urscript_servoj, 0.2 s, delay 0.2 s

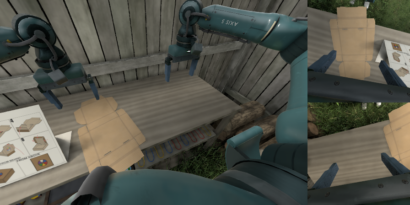R joints 118 58 -103 100 -74 98 -139, 449 -302 1167, 0 0 -100, 0 100 0, 110. L joints 100 28 -84 91 -81 100 -116, 476 98 1145, 0 0 -100, 0 100 0, 110. Torso joints 475. Base. Camera 105 -33 1407, 67 -29 -69, -39 -92 0
servoj([2.0532, 1.0117, -1.8049, 1.7383, -1.2927, 1.7047, -2.4264]) # right
rq_move(0) # right
servoj([1.7374, 0.4826, -1.4747, 1.5842, -1.4200, 1.7399, -2.0204]) # left
rq_move(0) # left
set_torso([0.475])
set_base([0.000, 0.000, 0.0000])

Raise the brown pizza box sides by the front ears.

servoj([1.9649, 1.0523, -1.8202, 1.9151, -1.4012, 1.4780, -2.0824]) # right
rq_move(100) # right
servoj([1.6589, 0.5765, -1.4646, 1.7495, -1.4583, 1.5848, -1.7227]) # left
rq_move(98) # left
set_base([0.000, 0.000, 0.0001])
